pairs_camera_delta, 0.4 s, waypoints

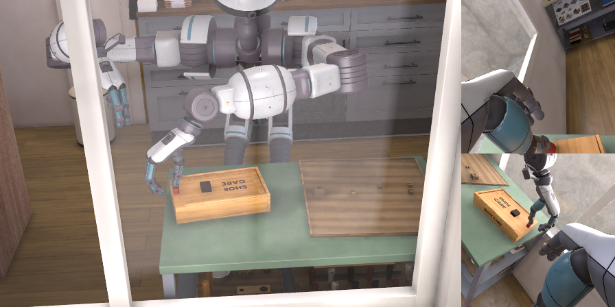R -348 -128 1964, 4 88 48, 44 41 -80, 119, tips 21 -14 152, 30 130 154, 6 130 155. L -179 85 1795, 4 88 47, 87 -26 42, 29, tips 22 -34 154, 30 -83 155, 6 -83 155. Camera 1002, -4 -88 -47

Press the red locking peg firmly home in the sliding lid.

R: position x=+0 y=+0 z=+0 thumb thumb_x=+0 thumb_y=+0 thumb_z=+0 index index_x=+0 index_y=+0 index_z=+0 middle middle_x=+0 middle_y=+0 middle_z=+0 | L: position x=+1 y=+9 z=+5 rotation rx=-0.2 ry=-0.5 rz=-0.2 grip=+1 thumb thumb_x=-1 thumb_y=+1 thumb_z=+0 index index_x=+0 index_y=-1 index_z=+0 middle middle_x=+0 middle_y=-1 middle_z=+0
